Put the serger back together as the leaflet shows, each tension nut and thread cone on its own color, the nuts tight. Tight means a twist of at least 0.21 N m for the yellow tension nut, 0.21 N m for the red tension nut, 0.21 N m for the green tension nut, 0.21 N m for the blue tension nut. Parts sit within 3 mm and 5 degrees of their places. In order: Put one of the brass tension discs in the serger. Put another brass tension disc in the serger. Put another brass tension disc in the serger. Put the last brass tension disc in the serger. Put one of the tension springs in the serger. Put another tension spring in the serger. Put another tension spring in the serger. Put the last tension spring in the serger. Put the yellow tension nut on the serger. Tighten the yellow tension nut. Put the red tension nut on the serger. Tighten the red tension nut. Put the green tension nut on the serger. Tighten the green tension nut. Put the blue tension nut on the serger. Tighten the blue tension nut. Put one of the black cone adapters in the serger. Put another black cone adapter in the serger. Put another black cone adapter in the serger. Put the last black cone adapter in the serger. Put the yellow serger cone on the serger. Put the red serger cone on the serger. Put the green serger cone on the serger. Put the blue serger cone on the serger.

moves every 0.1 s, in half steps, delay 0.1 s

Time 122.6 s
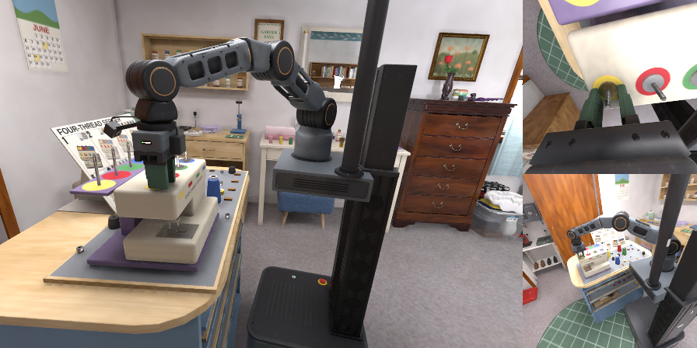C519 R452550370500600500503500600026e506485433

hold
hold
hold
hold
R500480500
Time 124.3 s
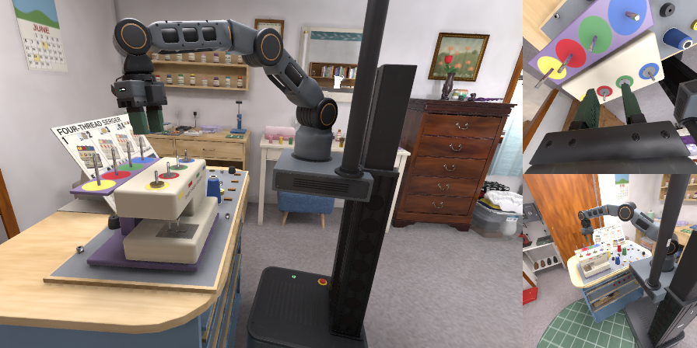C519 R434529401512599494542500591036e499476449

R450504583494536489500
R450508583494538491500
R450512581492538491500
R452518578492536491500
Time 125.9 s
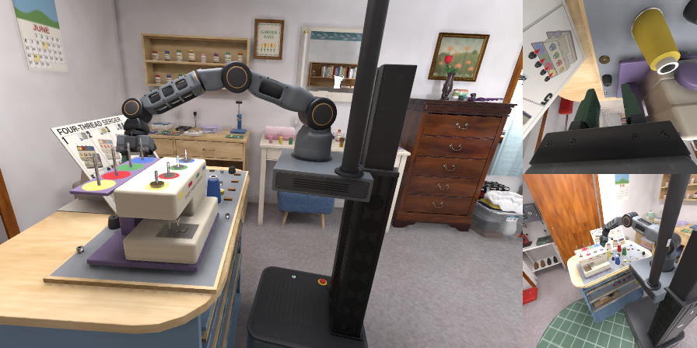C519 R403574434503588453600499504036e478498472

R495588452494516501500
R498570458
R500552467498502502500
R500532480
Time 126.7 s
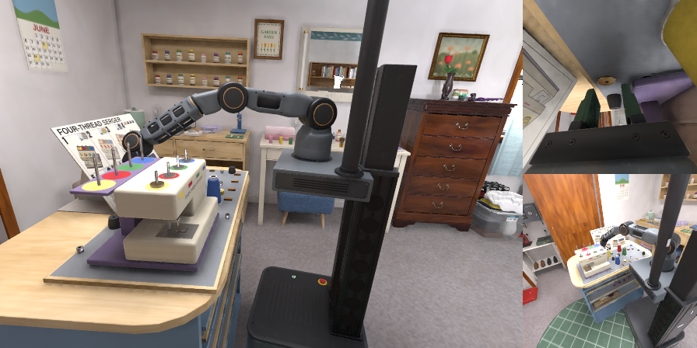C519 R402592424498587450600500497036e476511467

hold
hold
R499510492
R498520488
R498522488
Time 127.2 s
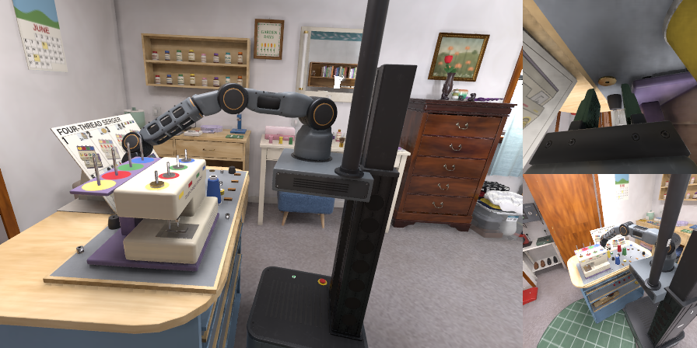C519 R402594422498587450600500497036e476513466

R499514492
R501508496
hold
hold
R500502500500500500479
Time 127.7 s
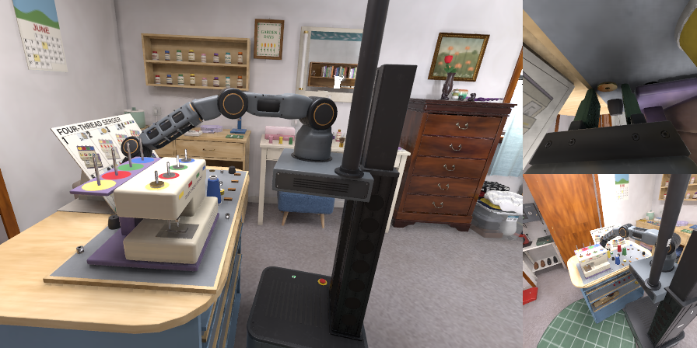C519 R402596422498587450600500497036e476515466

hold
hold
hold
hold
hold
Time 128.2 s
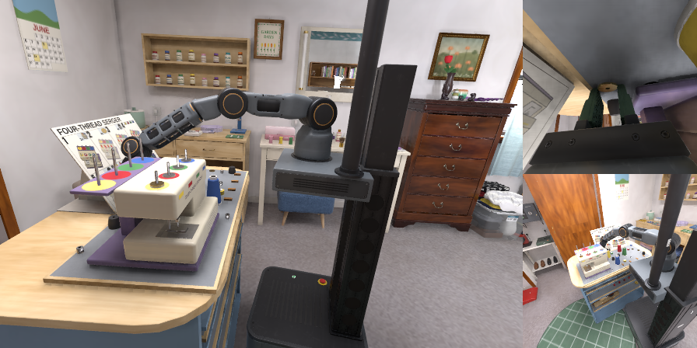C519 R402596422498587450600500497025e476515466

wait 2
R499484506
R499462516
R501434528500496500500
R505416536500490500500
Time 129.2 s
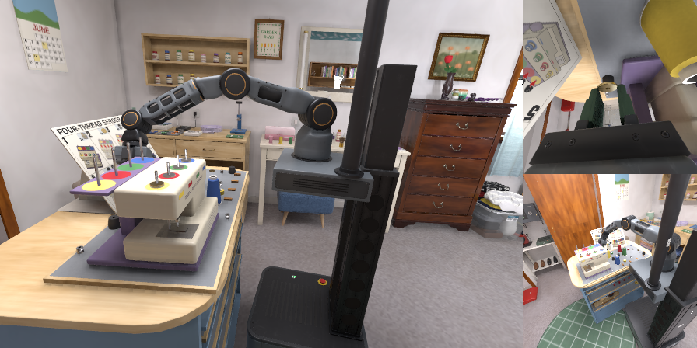C519 R403573431505587450599500511025e477499471

R544394526502448498500
R558402514502446498500
R573422496500448498500
R584440480500450498500
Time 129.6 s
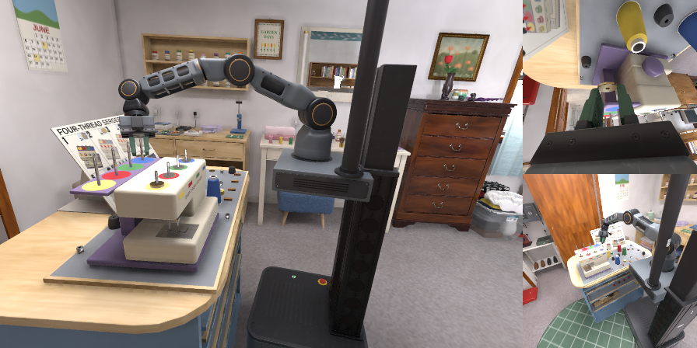C519 R414549436525587457587500550025e483485472

R593458462500450498500
R597468443500448500500
R590474428500448500500
R580474418500446500500
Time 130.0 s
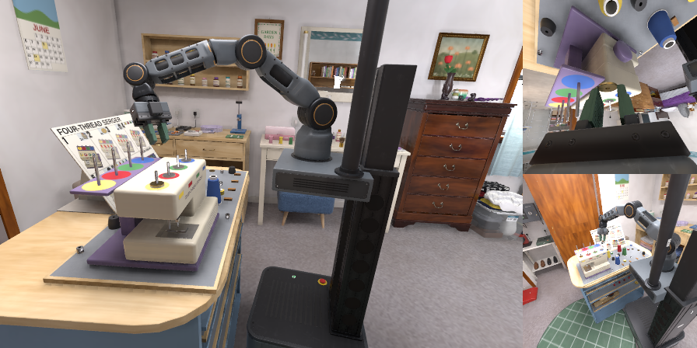C519 R433541427538587468564501577025e492474466

R566476410502446498500
R555478404502448498500
R544480398500448498500
R538482397498452500500
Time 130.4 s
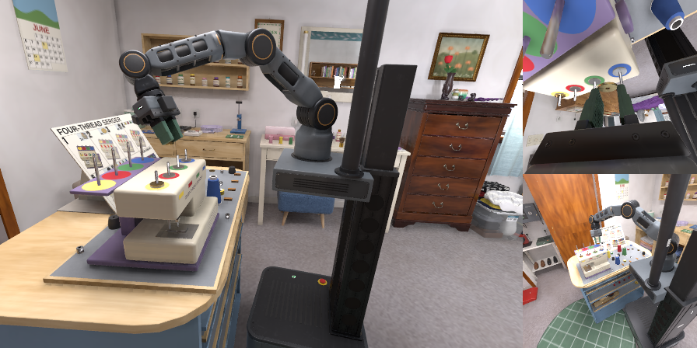C519 R446536408548587486530499595025e495478453

R532488402500462500500
R528498413500474500500
R521514437500486498500
R513524461498494498500
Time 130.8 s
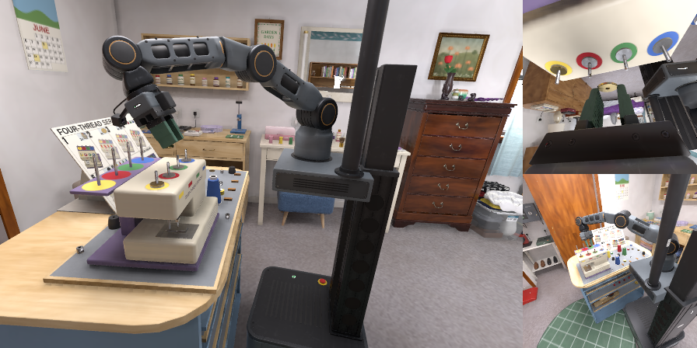C519 R452534389550587498505499600025e494491441

R503524483
R499518494
R500510500
hold
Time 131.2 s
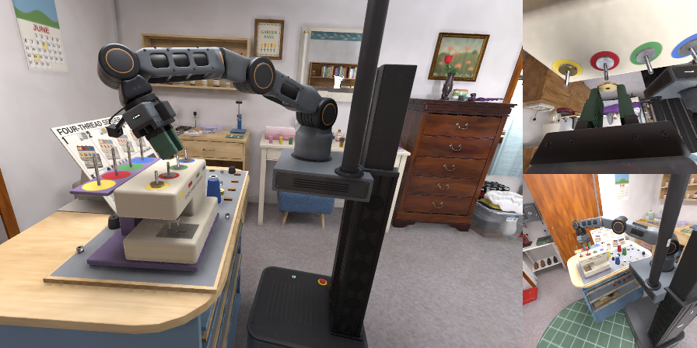C519 R453538385550586498503500600025e494494439

hold
hold
hold
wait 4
R500502498
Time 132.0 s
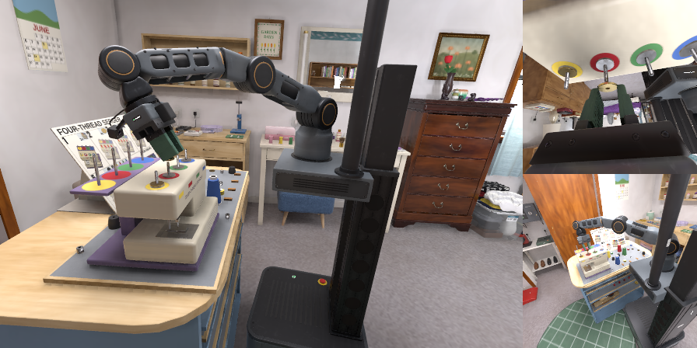C519 R453539385550586498504500600025e494494439

R498506498
R498508500
R500508500
R500508500
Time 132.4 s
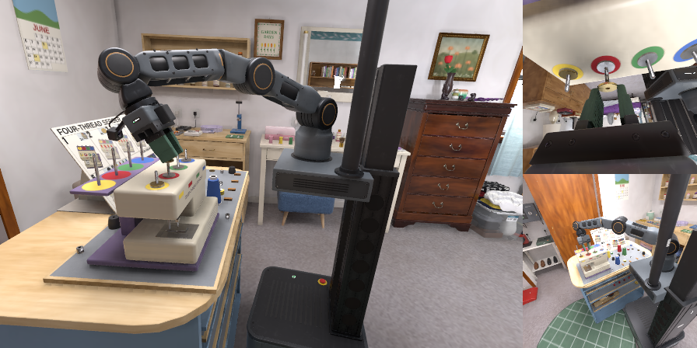C519 R453540385550586498504500600025e494495439

R500508500
hold
hold
hold
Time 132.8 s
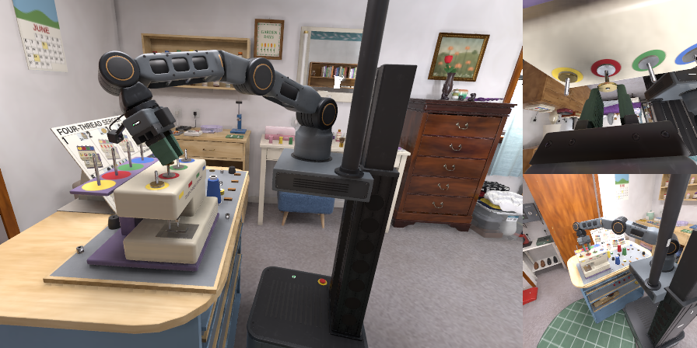C519 R453541385550586498504500600025e494495439

hold
hold
R500500500
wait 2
R500512500
R502522500
R502528500
R500524500
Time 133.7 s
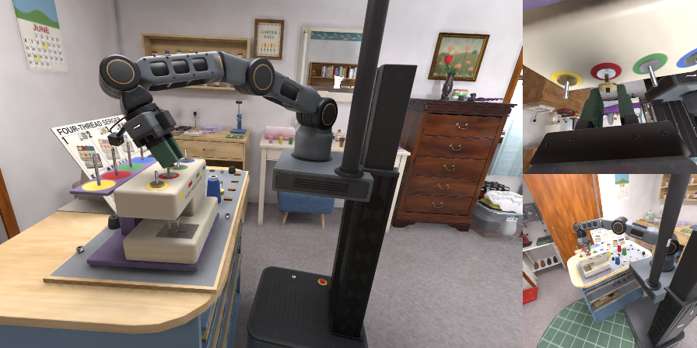C519 R453544385550586498504500600025e494495439

R500518500
R500512500500500500511
R500506500
hold
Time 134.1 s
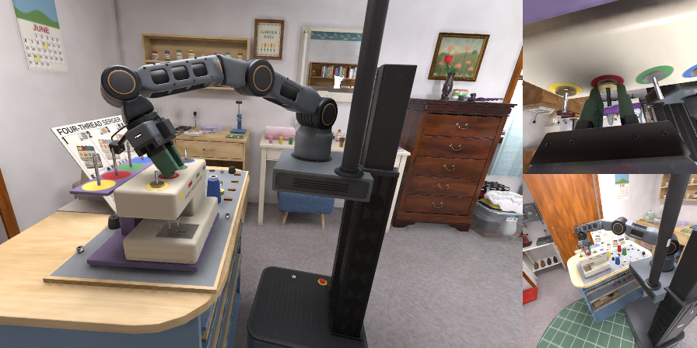C519 R453548385550586498503500600025e493496439

hold
hold
hold
hold
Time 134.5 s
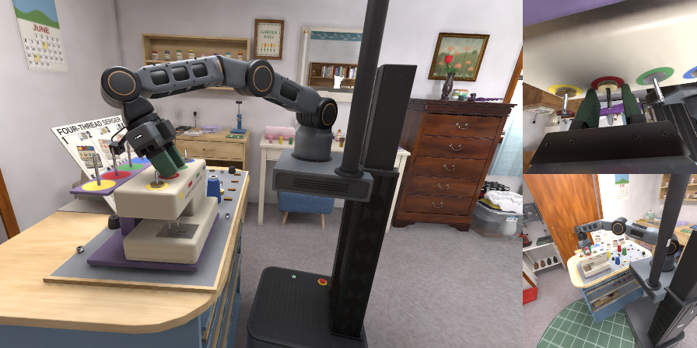C519 R453548385550586498503500600036e493496439

hold
R500480500
R500460502500500500506
R500440508500500502500
R496436521
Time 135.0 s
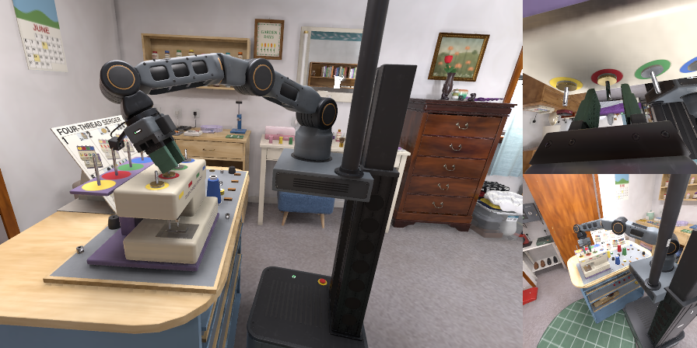C519 R453542385550586498503500600036e494494440

R492444546500496502500
R487464574501494504500
R484486597500492508500
R482502609500488510500
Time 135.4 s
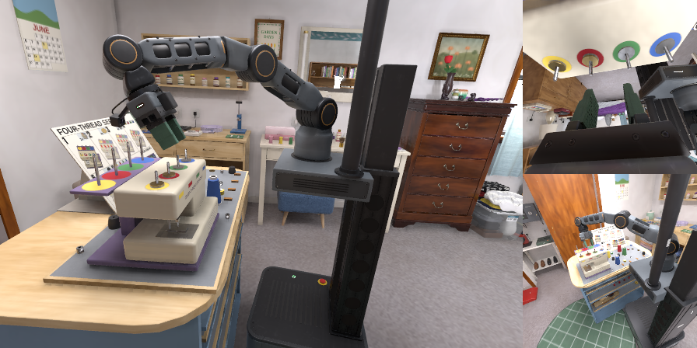C519 R451533397548588500501500600042e496480448

R480516612500484510500
R480524612500482512500
R480532612500484512500
R482534609498484513500
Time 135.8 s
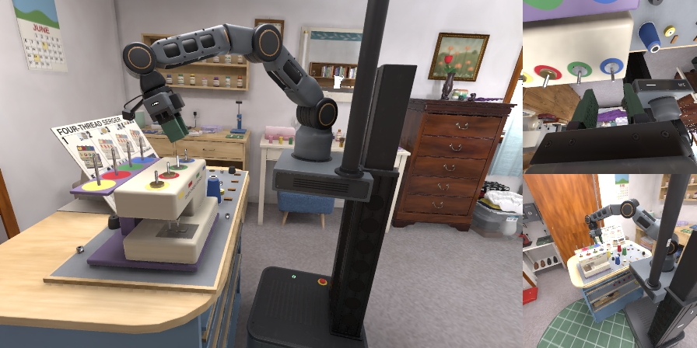C519 R448536417541591503491500600042e499471456

R480538610499484514500
R480538610499482514500
R482540607498484513500
R481542605498484513500
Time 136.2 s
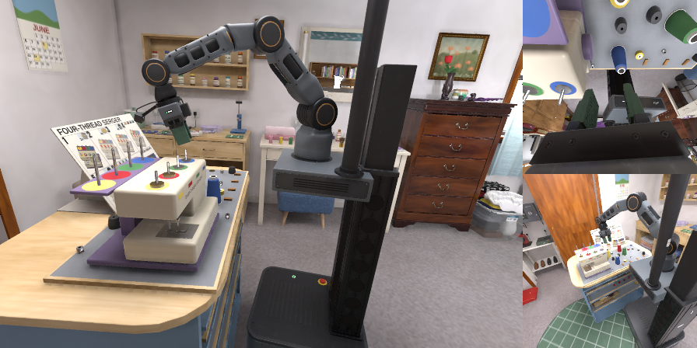C519 R444545443531595506478501598042e501464468

R479542606498484513500
R480540608496484513500
R481542605496484513500
R482544607496484513500
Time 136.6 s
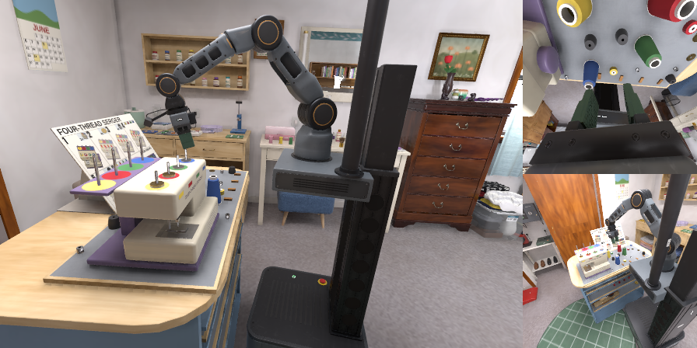C519 R440552463523597507468501595042e500463475

R481544603496484513500
R481546605496484511500
R483546603496484511500
R483548603494484511500
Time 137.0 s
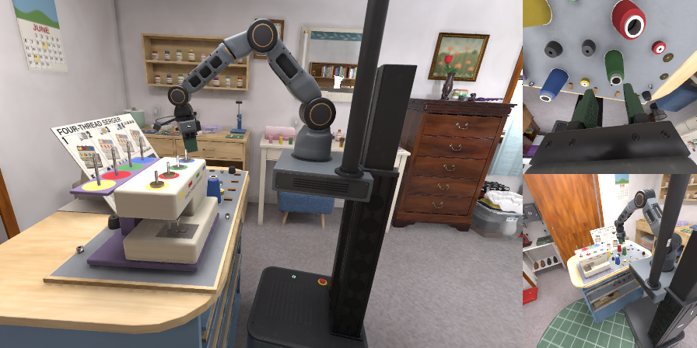C519 R436563488512599506456500590042e497465487

R482550601494484513500
R482554599494486511500
R482558597496486509500
R483562593496488509500
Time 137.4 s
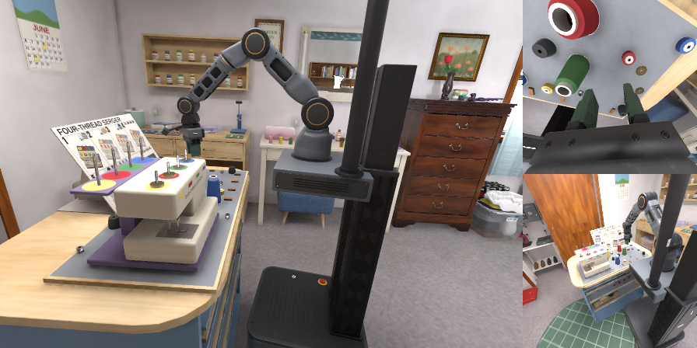C519 R432574509504600502446501584042e493471498

R486566578497492507500
R491568559
R494564532500500502500
R498556511500500502500
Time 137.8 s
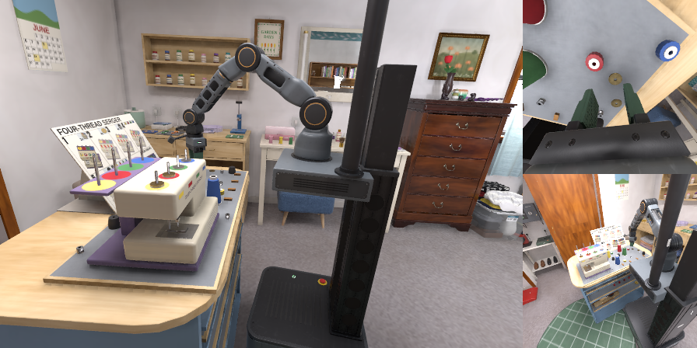C519 R430588524501600500442500581042e487481506

R498540500
R500522498
R500510498
hold
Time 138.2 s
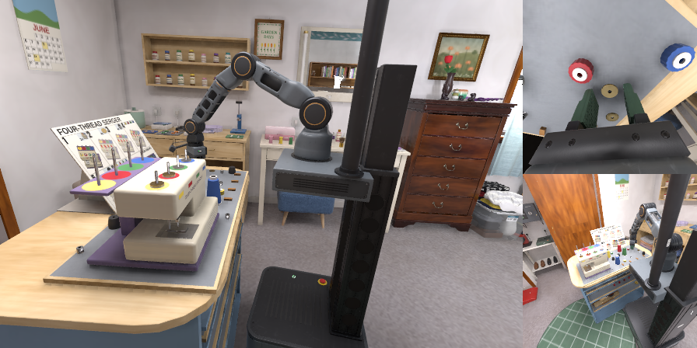C519 R430595525500600500442500581042e485485507

hold
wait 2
R502510502
R502518502
R502518502
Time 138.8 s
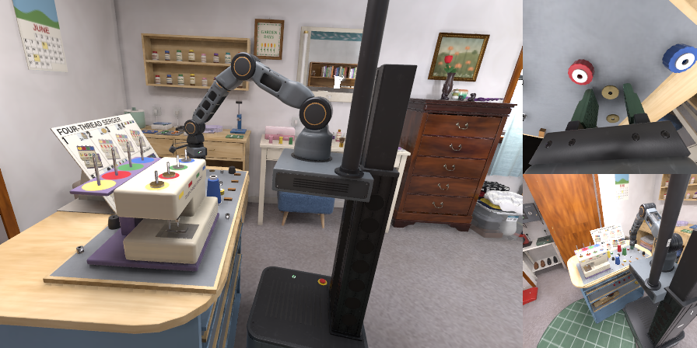C519 R430596525500600500442500581042e485485507

R500512500
R500506500
hold
R500502500500500500473
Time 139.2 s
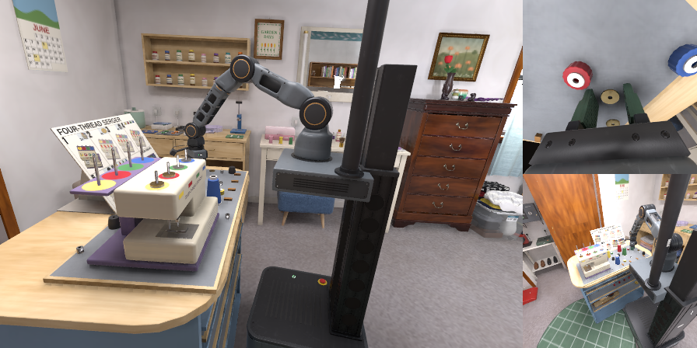C519 R430598525500600500442500581042e484487507

hold
hold
hold
hold
hold
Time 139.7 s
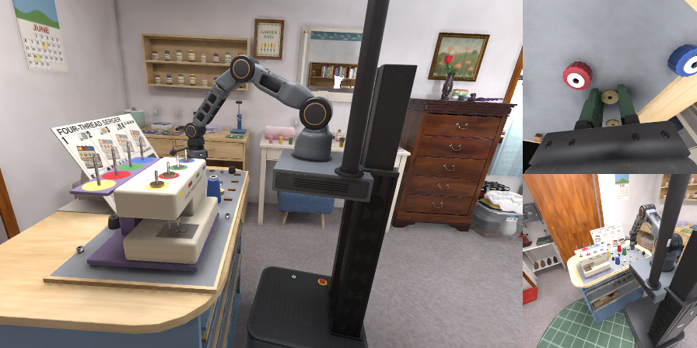C519 R430598525500600500442500581025e484487507

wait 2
R500484500
R501462496
R503434483500502500500
R506418466500504500500
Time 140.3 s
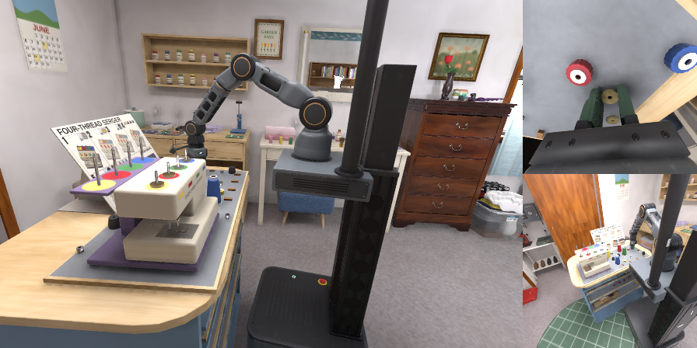C519 R430593524500600500442500581025e487481506

R508414444500508500500
R510418425500512498500
R514426412500516498500
R515434406500516498500
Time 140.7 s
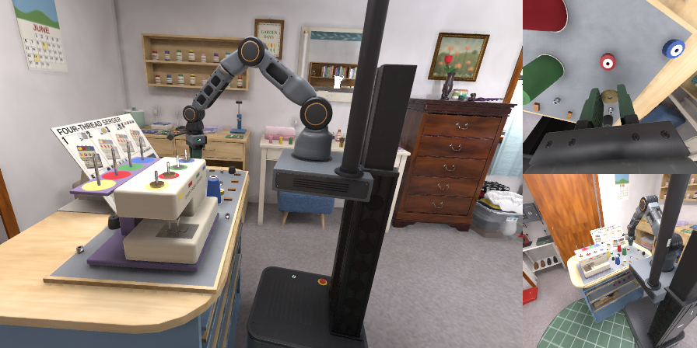C519 R432578514500600501446499584025e493471499

R516440401500516500500
R515444397498518500500
R517448397498518500500
R517452397500518498500
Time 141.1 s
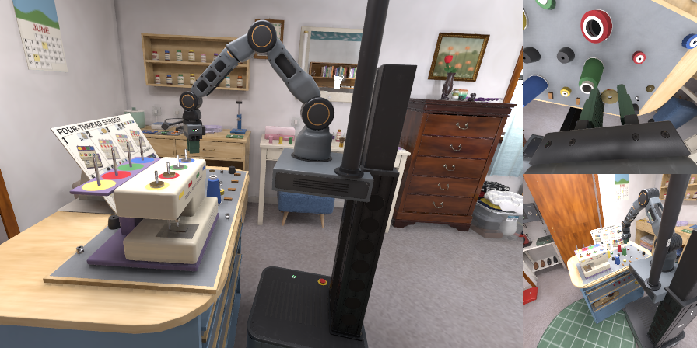C519 R435563491499600500459499591025e502460487

R515454395500518498500
R516456393498518498500
R516458393498518500500
R516458393500518500500
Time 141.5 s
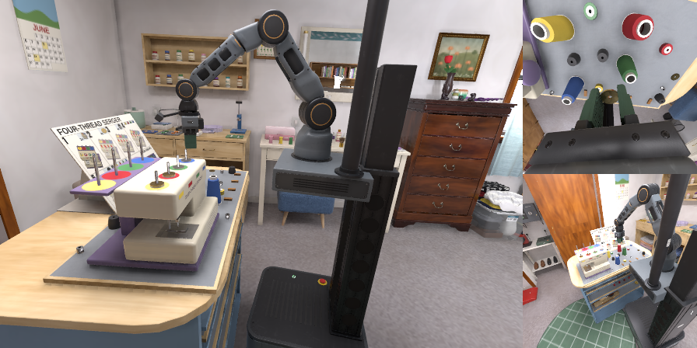C519 R439554469500600500471500596025e509456478

R516458393500516500500
R516460391500516500500
R518462391498518500500
R518464391498518500500
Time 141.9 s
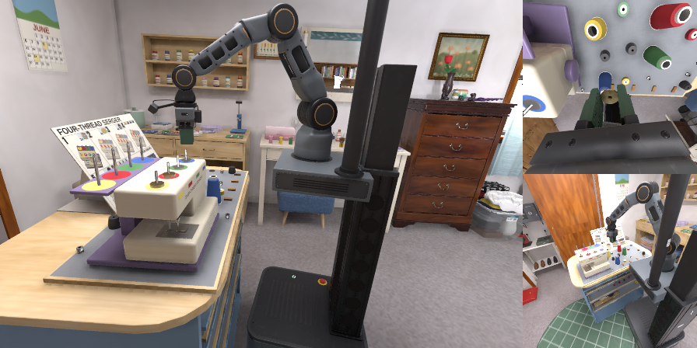C519 R443545446500600501483499599025e513455470

R518464391500516498500
R516468393500516498500
R516472391498516500500
R518476391498516500500
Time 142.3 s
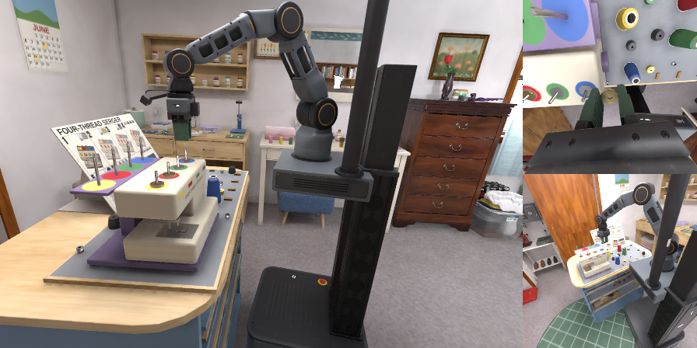C519 R446538424500600501496499600025e514457462

R518488399500512500500
R514500412500506500500
R509518439
R506528466
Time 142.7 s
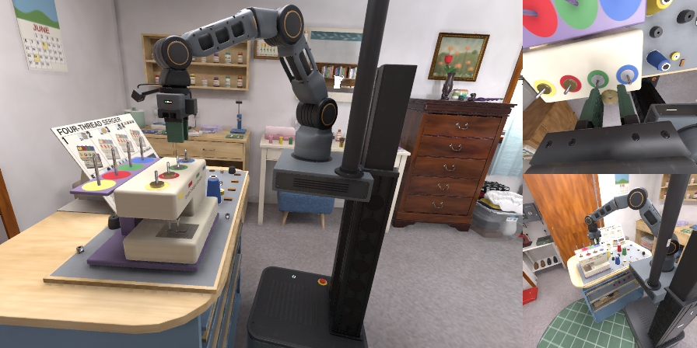C519 R450536403500600501503499600025e512462453

R500528488498502500500
R500518498
R500510502
hold
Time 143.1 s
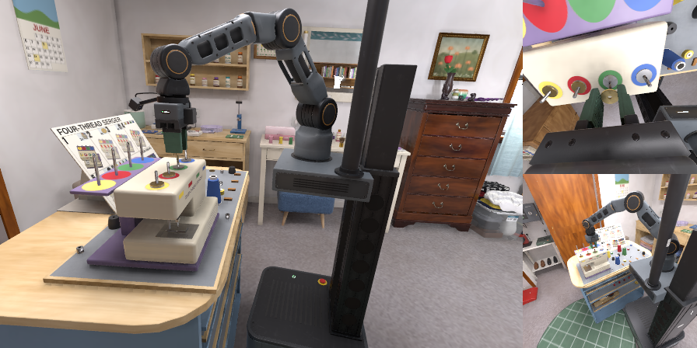C519 R450541401500600500504500600025e511463452

R500500500
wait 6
R500504500
R498508500
R498510502
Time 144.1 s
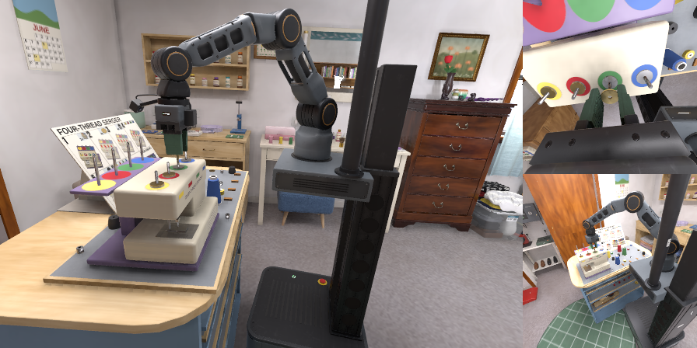C519 R450542401500600500504500600025e511463452

R498508502
R500506500
R500506500
R500506500
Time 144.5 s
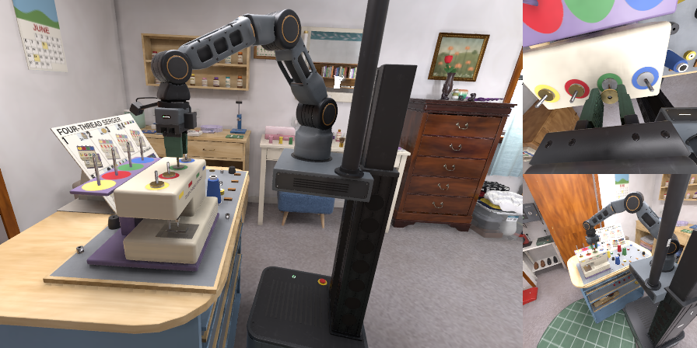C519 R450543401500600500504500600025e510464452

hold
hold
hold
R500512500
R500522500
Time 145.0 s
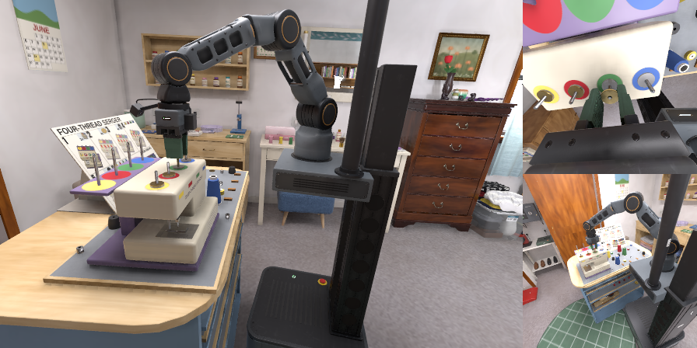C519 R450544401500600500504500600025e510464451

R500528500
R500526500
R500518500
R500512500500500500511
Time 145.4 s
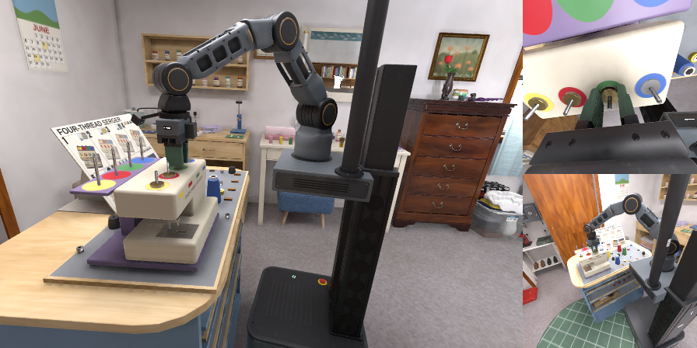C519 R450549401500600500504500600025e509465450

hold
hold
hold
hold
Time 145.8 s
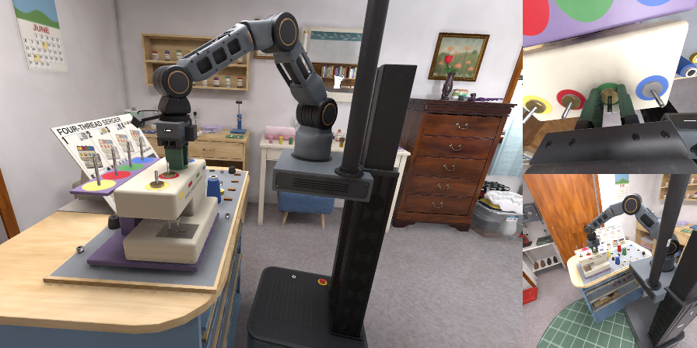C519 R450550401500600500504500600030e509466450

hold
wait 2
R500482500
R500462502
R499448506
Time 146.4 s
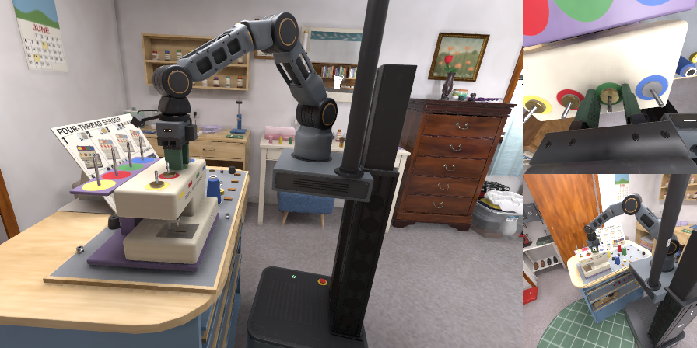C519 R450548401500600500504500600036e510464451

R499448518500500500506
R498458543
R497472570
R495480593
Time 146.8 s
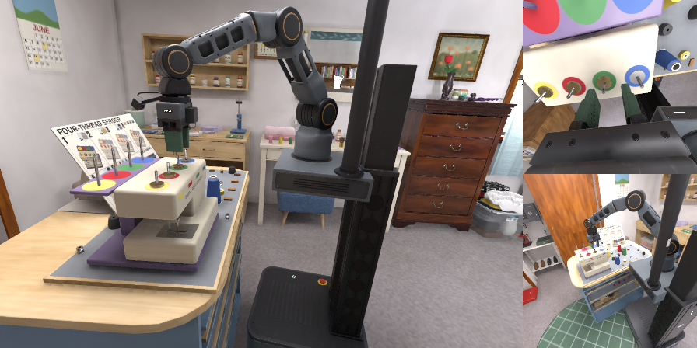C519 R450539405500600500504500600036e512461455

R495486605
R496492611
R497496613
R495504613
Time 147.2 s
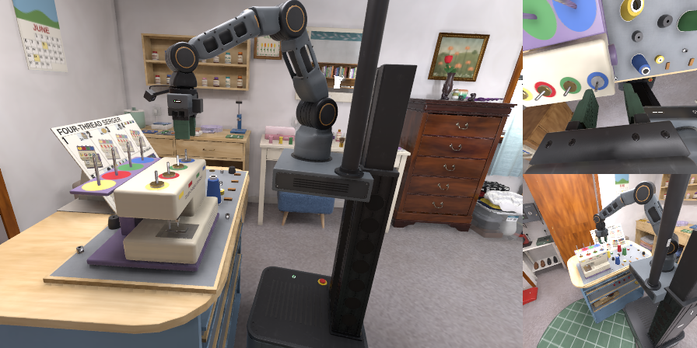C519 R449536426500600500504500600042e516454465

R495512611
R496520609
R496526609
R496530609
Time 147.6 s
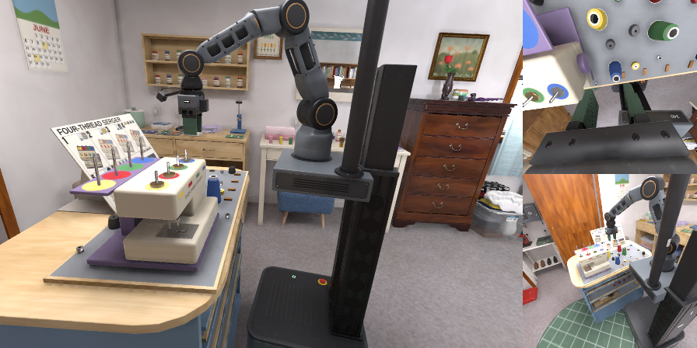C519 R448539452500600500504500600042e519450476

R496536607
R495540605
R497542602
R497546600
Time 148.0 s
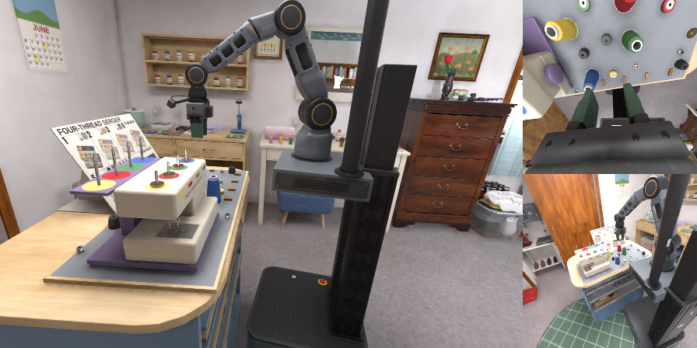C519 R447547475500600500504500600042e517451483

R497550600
R495552601
R496552598
R496554596
